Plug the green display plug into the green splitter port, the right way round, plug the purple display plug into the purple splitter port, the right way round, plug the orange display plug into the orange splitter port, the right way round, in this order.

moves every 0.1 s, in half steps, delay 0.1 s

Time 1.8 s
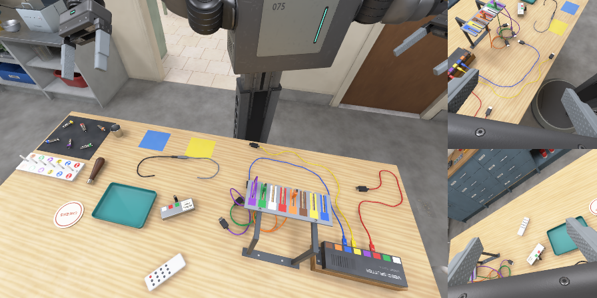C553 R426563346498558418411536528110e407525461 L617570370430568477483516597110e708555422

hold
B497500495
B490500482
R499500504 B481501464
R496498511 L497498507 B472501448
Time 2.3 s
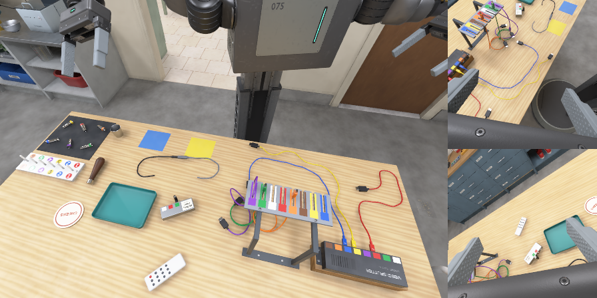C553 R423563352495558419412536531110e407525466 L614570369429568479486516598110e708555420

L493496509 B466502439
B462502434
R501498504 B463502433
B466502439
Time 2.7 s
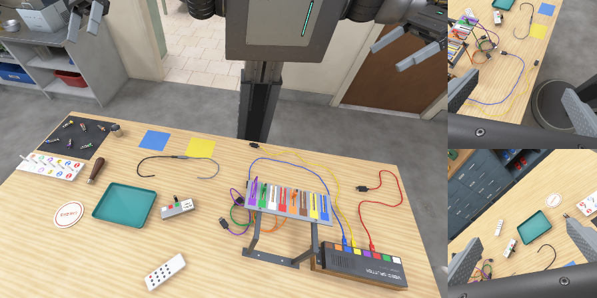C553 R406563393480558421419537546110e412526503 L598569375427568492504516599110e700555406

B472501450
B480501466
R501500494 B491500484
L501502494
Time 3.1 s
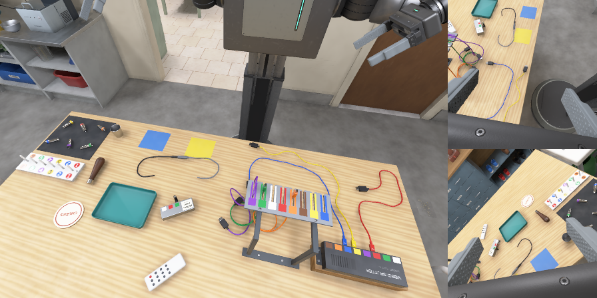C553 R400563422470557424426537556110e421526535 L588569380426568502517517597110e692555396

R500502488 L503502491
hold
hold
hold
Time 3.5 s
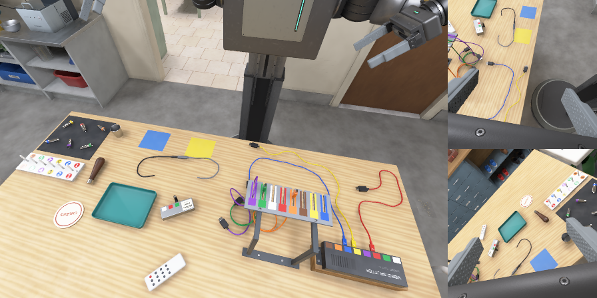C553 R400563420470558424426536557110e421525536 L588570378426568502517516597110e691555396

hold
hold
hold
hold
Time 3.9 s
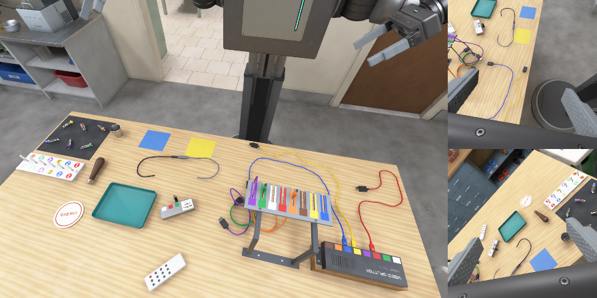C553 R400563421470558424426537557110e421525536 L588569379426568502517516597110e691555396

hold
R499502480496496503497 L514514498499496504497
R496504452493492505488 L531534491495490509492
R495506416487488508500 L551558481493484516500
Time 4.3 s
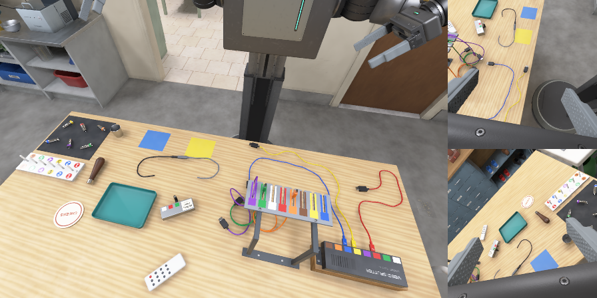C553 R400563419471556423425537555103e420526535 L589571378425566500515517597108e692555398

R496508393483484509497 L567572474491478520492e561480674
R500512382483484509500 L574580473490474522500e540468674
R501514380484484511491 L576582471490472524494
R507518379484486511500 L573584465490470522500
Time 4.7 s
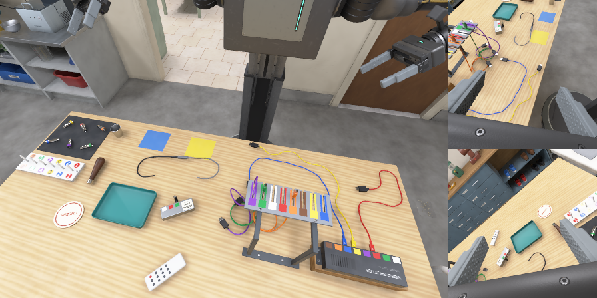C553 R400565399476547415418537543088e405533521 L602585374418556485499524597088e702553427

R514524380483488509497 L572588457489470520491
R522526382485490509500 L566590450489468518500
R529528385487492508492 L562592447491464516487
R538532390489494506500 L553592440494462513500
